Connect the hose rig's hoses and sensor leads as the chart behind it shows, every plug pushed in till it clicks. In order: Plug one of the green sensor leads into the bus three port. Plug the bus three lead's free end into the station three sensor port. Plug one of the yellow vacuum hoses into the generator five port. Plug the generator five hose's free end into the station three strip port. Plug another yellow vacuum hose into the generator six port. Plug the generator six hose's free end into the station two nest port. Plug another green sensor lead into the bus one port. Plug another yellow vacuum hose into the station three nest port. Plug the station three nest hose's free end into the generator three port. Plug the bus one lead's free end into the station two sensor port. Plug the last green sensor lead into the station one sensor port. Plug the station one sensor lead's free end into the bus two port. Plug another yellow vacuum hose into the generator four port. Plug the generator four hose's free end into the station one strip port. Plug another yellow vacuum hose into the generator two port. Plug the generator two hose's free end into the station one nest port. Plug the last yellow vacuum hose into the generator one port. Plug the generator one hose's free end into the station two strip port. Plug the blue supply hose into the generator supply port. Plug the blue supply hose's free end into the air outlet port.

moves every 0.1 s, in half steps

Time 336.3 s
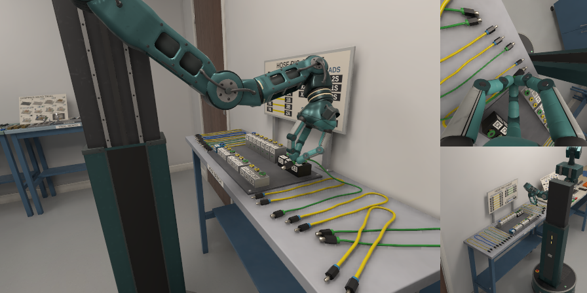C518 R549555391455588483430477567002t500491651i508505650m492505652e501510393

R540446522510500468500
R539446521510500468500
R537450522511500465500
R536452524511500465500
R533456527511500465500
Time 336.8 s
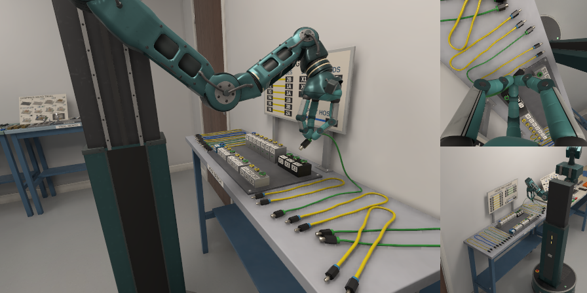C518 R561541397485599493425494566002t500491651i508505650m491505652e499511394

R529458531510500468500
R523464537510500468500
R519470545511500465500
R512478554511500465500
R504488559511500465500
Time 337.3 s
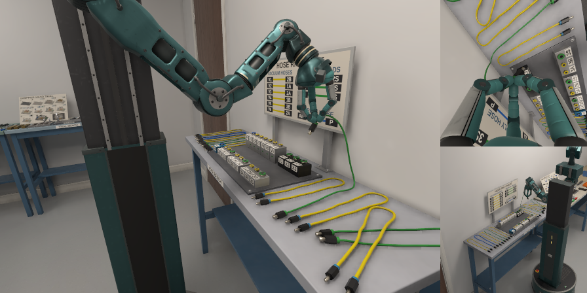C518 R567533409517599503426511566002t500491651i508505650m492505652e495514397

R499494562511500465500
R494504563512500467500
R493514564512500467500
R492534559512500467500
R493550549510500468500
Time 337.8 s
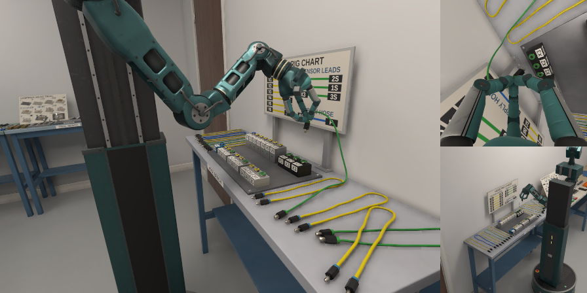C518 R566537426547588512432527568002t500491651i508505650m492505652e481523400

R495560529510500470500
R497566514509500473500
R498566504506500480500
R497562499504500488500
R499556498501500494500
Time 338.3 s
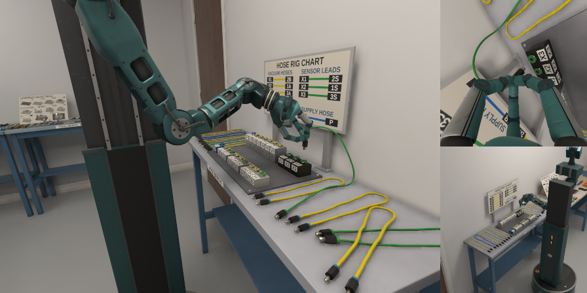C518 R566554429562577517438535570002t500491651i508505650m492505652e468531394

R500548500501500497500
R500528500
hold
hold
hold
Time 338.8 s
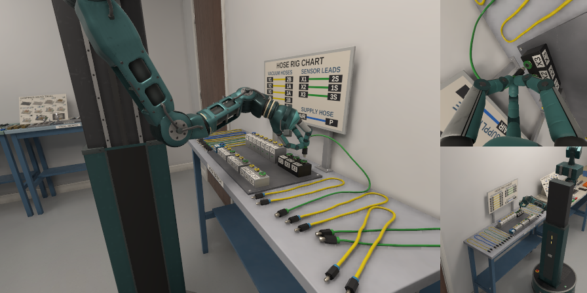C518 R566559429562576517438535570002t500491651i508505650m492505652e466532393

hold
R498510501502498499500
R496518500503498498500
R496518498503498498500
R499512498
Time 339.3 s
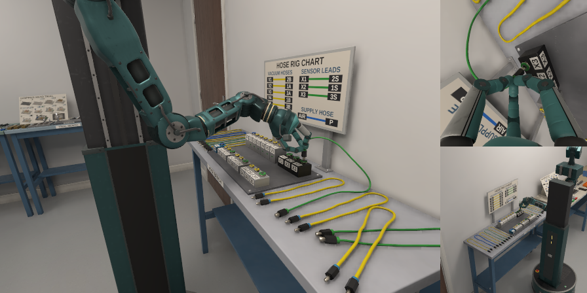C518 R566561429563575519437535570002t500491651i508505650m492505652e465533392

R500508500
R500508500
R500510500
R497512499
R497514499
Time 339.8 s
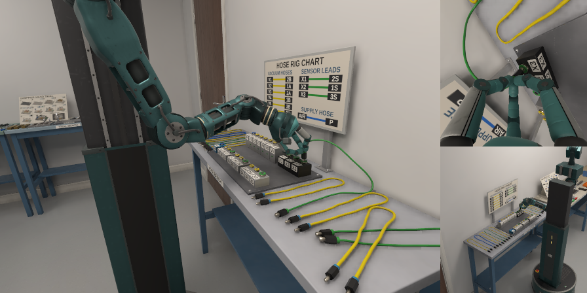C518 R565564429563575520437535570002t500491651i508505650m492505652e465533392

R500516500
R502516499
R502516499
hold
hold
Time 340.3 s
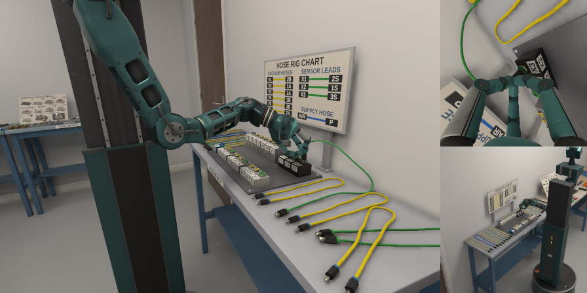C518 R566565429564574520438535570002t500491651i508505650m492505651e464533392

hold
R500504500
R500496500497500507500m506497497
R502494499492496517500t500501499i501500500m503498498
R504494500487492529500t500497501i503502502m499501500
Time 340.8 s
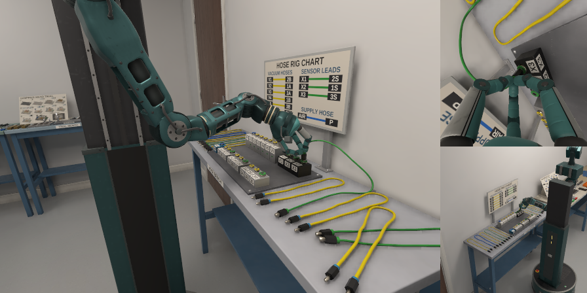C518 R565564429557580518434532567003t500491651i508505650m491505652e466532393

R506494501486490535500t500494501i505503503m495503501
R508494502486490535500t500494501
R511494503484490536500
R510492505484490536500
R511492507486492535500
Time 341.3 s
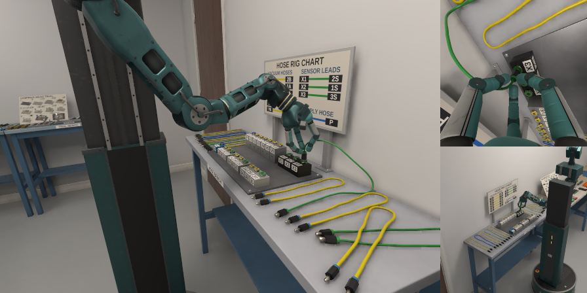C518 R567563430527596510420516557014t500484652i513507652m487508653e480524399

R510494505486492535500t500503500i498499500m502499500
R509496504486490535500t500505500i496498500m504497500
R507496503487490532500t500505500
R503498501491494520500t500504498i494496497m506496497
Rt500513493i483490489m517490489
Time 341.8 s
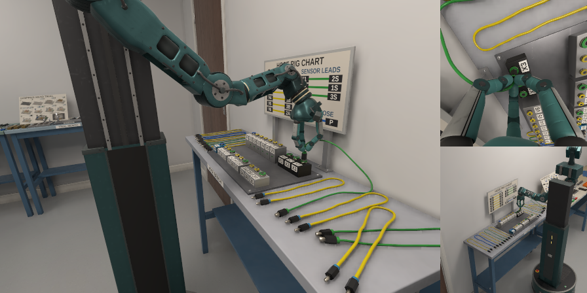C518 R568563430501600501414501551002t500490652i508505652m492505652e495510406

R499502498t500503499i496498498m504498498
R499502498500500500500t500508496i489494494m511494494
R497506499t500515492i481489487m519489487
R498510501t500516491i480488486m520488486
R500516500t500515492i481489487m519489487
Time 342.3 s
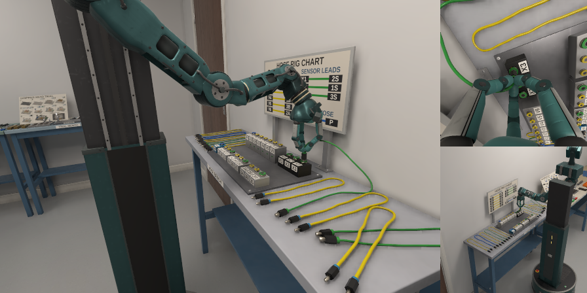C518 R568563430502600501414501551001t500491651i507504651m492504651e495510406

R499520498t500514492i482490488m518490488
R496526498t500513493i483490489m517490489
R496530498
R494532499
R496528498
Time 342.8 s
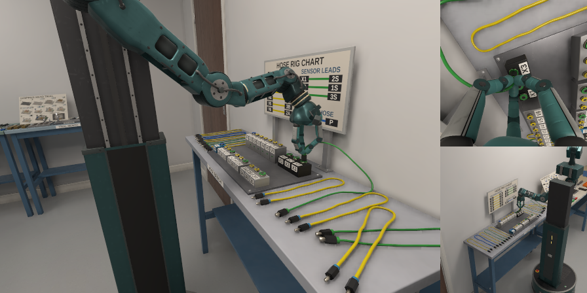C518 R568565430503600501414502551001t500491651i507504651m492504651e495510406

R493528497
hold
R493528497
Ri483490489
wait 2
R497512499
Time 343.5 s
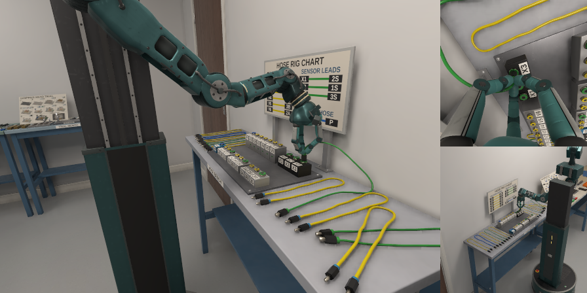C518 R568565430503600501414502551001t500491651i507504651m492504651e494511406

R500498500
R503494501t500508495i489493492m512493492
R499494498t500499499i499499498m501499498
R491484496t500493501i506504501m494504501
R483470492t500492501i508504501m493504501
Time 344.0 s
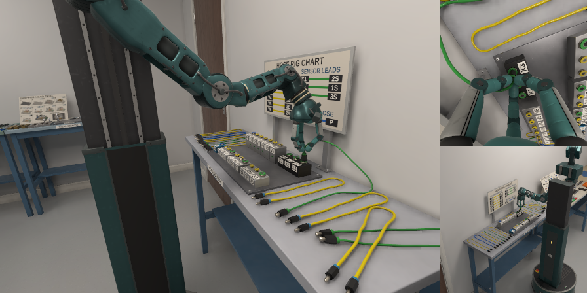C518 R567562430501600501414501551008t500486652i510506651m489506651e494511405

R479452489502500496500t500493502m493504502
R477440486505500492500t500496501m497502501
R477426486507500489500t500499500
R474414485509500485500t500501500
R472406485510500482500
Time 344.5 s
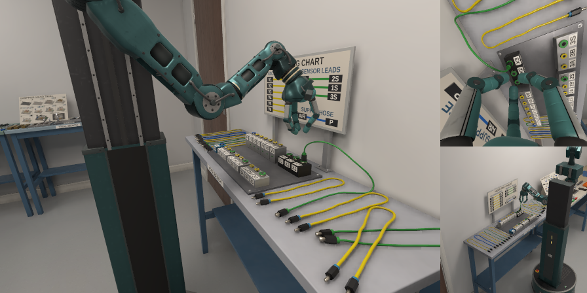C518 R561543426512599507414507551019t500482653i515509652m485509653e489517402

R472408485509500485500t500501500
R482442490505500492500
R495480496
R502500499500500500500
R503502501
